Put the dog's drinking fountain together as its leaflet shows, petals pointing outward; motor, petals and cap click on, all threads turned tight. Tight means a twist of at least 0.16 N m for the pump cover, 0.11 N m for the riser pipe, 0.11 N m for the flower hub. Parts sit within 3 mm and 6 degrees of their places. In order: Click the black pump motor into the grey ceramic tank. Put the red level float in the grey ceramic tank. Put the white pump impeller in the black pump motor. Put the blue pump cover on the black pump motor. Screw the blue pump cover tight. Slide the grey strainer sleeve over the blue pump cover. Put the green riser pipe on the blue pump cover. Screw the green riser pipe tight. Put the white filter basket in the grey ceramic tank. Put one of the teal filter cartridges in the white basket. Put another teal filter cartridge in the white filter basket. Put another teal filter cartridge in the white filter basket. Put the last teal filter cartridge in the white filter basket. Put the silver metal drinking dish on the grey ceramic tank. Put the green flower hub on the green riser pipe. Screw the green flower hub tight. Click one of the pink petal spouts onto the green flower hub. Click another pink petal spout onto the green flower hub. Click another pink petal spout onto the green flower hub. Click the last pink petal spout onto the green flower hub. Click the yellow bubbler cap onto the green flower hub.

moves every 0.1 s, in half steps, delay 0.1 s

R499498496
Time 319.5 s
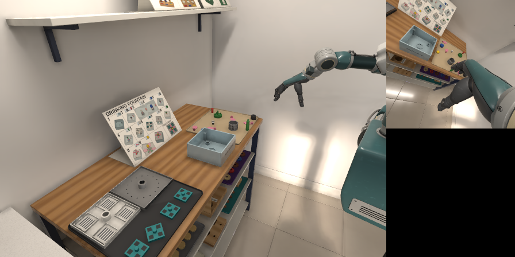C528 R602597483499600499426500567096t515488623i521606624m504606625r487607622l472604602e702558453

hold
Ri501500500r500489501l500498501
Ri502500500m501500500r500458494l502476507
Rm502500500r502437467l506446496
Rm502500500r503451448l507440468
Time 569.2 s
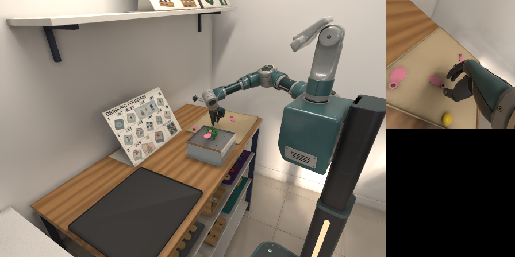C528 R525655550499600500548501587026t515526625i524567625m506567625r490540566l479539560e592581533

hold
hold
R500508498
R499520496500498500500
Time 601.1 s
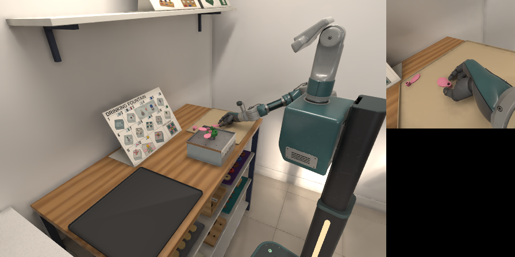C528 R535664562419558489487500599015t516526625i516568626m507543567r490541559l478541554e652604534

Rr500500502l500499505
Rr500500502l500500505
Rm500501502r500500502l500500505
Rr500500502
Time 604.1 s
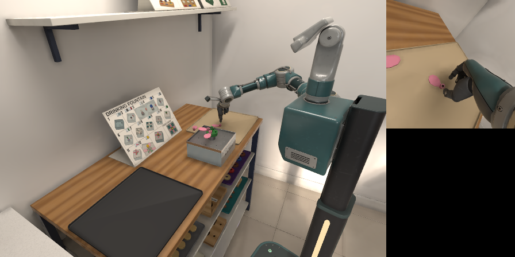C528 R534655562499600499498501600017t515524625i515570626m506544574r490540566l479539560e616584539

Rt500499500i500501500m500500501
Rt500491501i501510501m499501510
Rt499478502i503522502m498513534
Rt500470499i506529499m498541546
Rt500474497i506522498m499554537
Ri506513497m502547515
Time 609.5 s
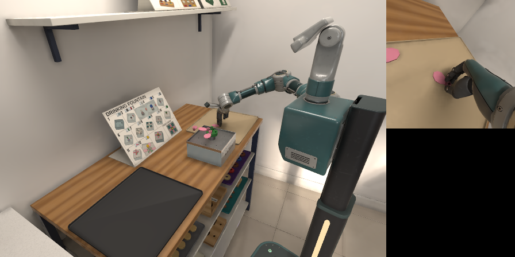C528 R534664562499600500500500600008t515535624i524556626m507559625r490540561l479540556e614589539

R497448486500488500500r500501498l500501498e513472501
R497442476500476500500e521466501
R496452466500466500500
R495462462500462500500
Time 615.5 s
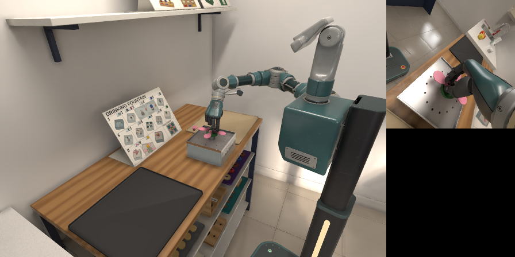C528 R522632489496600502470500405008t515534625i524555626m507558625r490541559l479541553e605584537

Rt500499500i500501500m500501500
R501498496t500498500i500502500m500502500
Rt500498500i500502500m500503500
R500498498t500497500i500503500m500503500
Rt500496500i500507500m500505500r500500502l500500502
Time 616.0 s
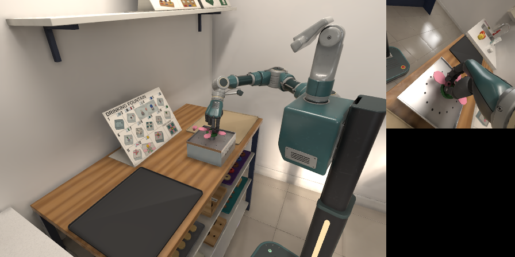C528 R522632489496600502470500405013t515531625i524558626m507561626r490541559l479541553e605584537

Rt500498500m500502500r500498503l500500503
Ri500504500r500498503
Rr500499503
R501492496l500500502
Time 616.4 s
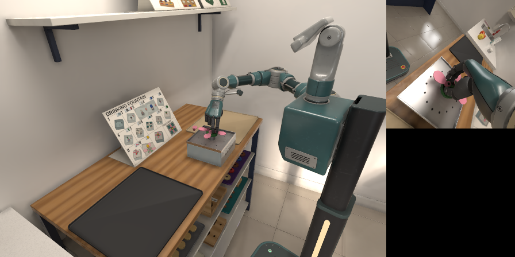C528 R522632489496600502470500405020t515529625i524564626m507564626r490540562l478541556e605584537

R501482496t500503500i499498500m500499500r500501503l501498503
R501480496t500508500i499494500m500494500
R500488498t500508500i500494500
R500494498t500508499i500493499m500494499
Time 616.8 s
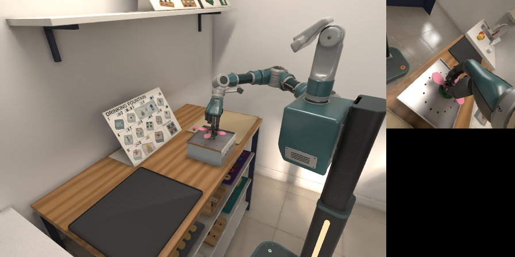C528 R522629489496600502470500405012t515534625i523561626m507560626r490540566l479539559e605583537

Rt500507499i500493499m500494499
Rt500506499i500494500m500495500
Ri500496500m500495500
Rt501504498m499498499
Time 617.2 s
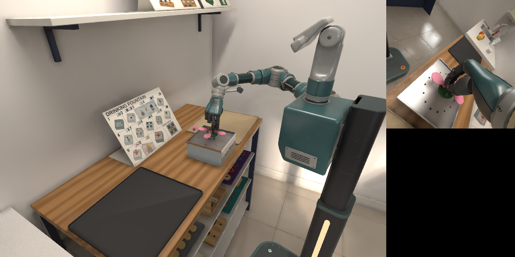C528 R522629489496600502470500405000t515541624i524553625m507554625r490540566l479539559e605583537

R499506496t502518493i498492496m499492496r500500498l500500498
R499514496t502520492i498491496m499492495r500500497l500500497
R499520496t501510497i499496498m500496498l501500497
R499524496t500501500i499500500m500499500r500500497l501501497
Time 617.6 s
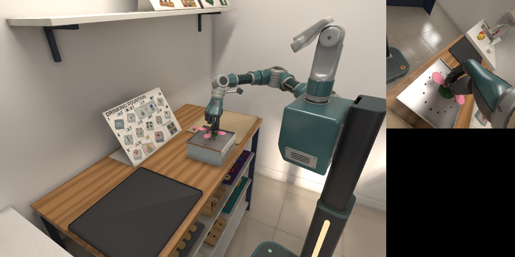C528 R522630489496600502470500405000t515546623i524551625m506552624r490540564l479539558e605584537

R500532498t501508497i498496498m499497498r500500497e500508500
R500542498t503521489i497489495m498490494l500500498
R500546498t505532481i495482491m498484490r499501497l500500498
Rm500484491
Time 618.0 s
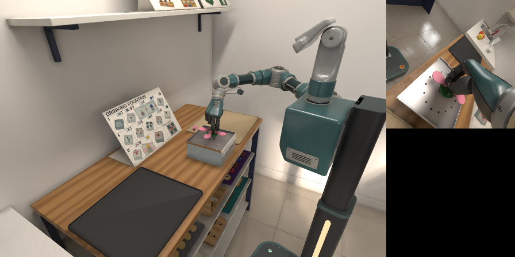C528 R522631489494600502470500405000t515549622i524553625m504551624r491540560l479540554e605584537

Rt505528484i494483492r500501497l500501498
Ri494486493r500501498
Rr500501498
R499526494l500501499
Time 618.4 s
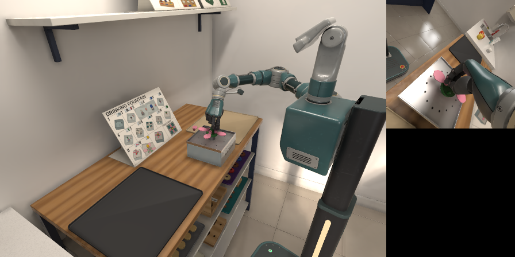C528 R523631489495600502470500405000t514552620i523550624m505550623r490542557l479541552e605584537

R498504500i497485493r500501499
R496480501
R490456494500502500500t506525485i498486493m500486493
R486448501499510502500t505520488i499489494m500489494r499500500
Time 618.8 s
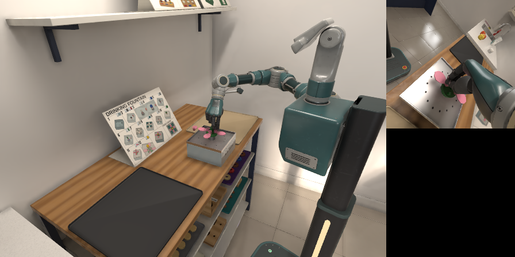C528 R523630489497600502471501404000t514552621i521550624m505551623r490542556l478542551e605584537

R488470517499520502500t503501498i501501499m501501499r499500503l501498502e515480503
R488490536498530500500t501481503i502514501m501513502r500497505l500499505
R483506543498536500500t500474504i501516502m500516502r500499505l501498507
R479518544500538500500i501513501l500499505
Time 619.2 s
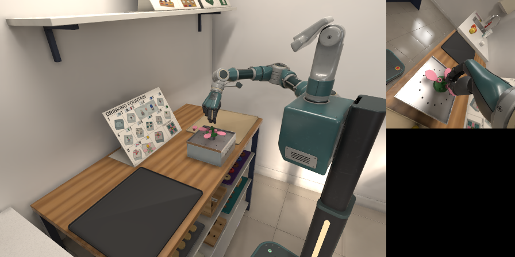C528 R519623493496600501458499409000t515551620i524554624m506553623r490541559l479540554e607579537

R477520544500538500500i500506500r500500502l500499504
R477522542498538500500r500500502l500500502
R479524544498540500500t500499500r500500502
R480524546500540500500r500500502e511498502
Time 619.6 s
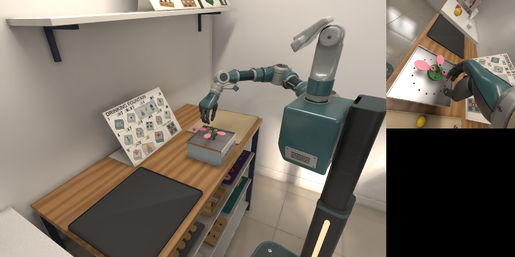C528 R514628504497600500432498427026t515526625i524567625m506567625r490541564l478539560e610581538

R480524546500538500500r500500502e506496501
R479524544500538500500
R479524542500538500500
R477524544500538500500
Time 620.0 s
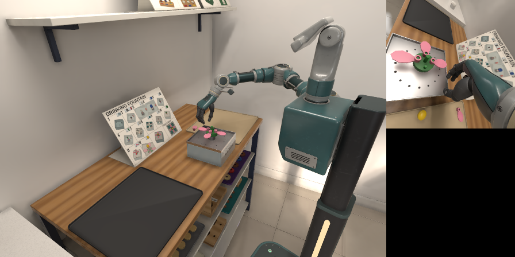C528 R510633515498600500414498449026t515526624i524567625m506567625r490541566l478539560e612581538

R477524544500538500500
R479524544500538500500
R479522544500538500500e491496498
R479524544500538500500e487494497
